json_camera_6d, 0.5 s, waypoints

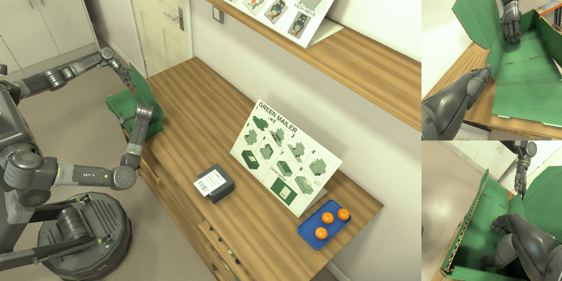R -345 -72 1474, 1 62 79, -42 -71 56, 64, tips 13 6 124, 21 86 125, 4 85 125, -12 87 122, -27 88 109. L -461 -287 1657, 9 78 62, -90 -21 39, 28, tips 55 -104 75, 26 -140 101, 4 -153 102, -18 -144 97, -40 -123 85. Base. Camera 1932, 0 -63 -78
{"right": {"position": [-0.345, -0.072, 1.474], "rotation": [-0.905, 0.339, -0.256, -0.425, -0.710, 0.562], "gripper": 0.064, "thumb": [0.013, 0.006, 0.124], "index": [0.021, 0.086, 0.125], "middle": [0.004, 0.085, 0.125], "ring": [-0.012, 0.087, 0.122], "little": [-0.027, 0.088, 0.109]}, "left": {"position": [-0.461, -0.287, 1.657], "rotation": [-0.431, 0.593, -0.680, -0.898, -0.208, 0.387], "gripper": 0.028, "thumb": [0.055, -0.104, 0.075], "index": [0.026, -0.140, 0.101], "middle": [0.004, -0.153, 0.102], "ring": [-0.018, -0.144, 0.097], "little": [-0.040, -0.123, 0.085]}, "base": [0.000, 0.000, 0.000]}

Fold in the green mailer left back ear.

{"right": {"position": [-0.349, -0.056, 1.484], "rotation": [-0.905, 0.332, -0.267, -0.426, -0.718, 0.550], "gripper": 0.060, "thumb": [0.017, 0.010, 0.125], "index": [0.021, 0.086, 0.125], "middle": [0.004, 0.085, 0.125], "ring": [-0.012, 0.086, 0.122], "little": [-0.027, 0.088, 0.109]}, "left": {"position": [-0.452, -0.270, 1.649], "rotation": [-0.426, 0.594, -0.683, -0.901, -0.208, 0.381], "gripper": 0.029, "thumb": [0.055, -0.104, 0.075], "index": [0.027, -0.144, 0.096], "middle": [0.004, -0.153, 0.102], "ring": [-0.018, -0.144, 0.097], "little": [-0.040, -0.123, 0.085]}, "base": [0.000, 0.000, 0.000]}
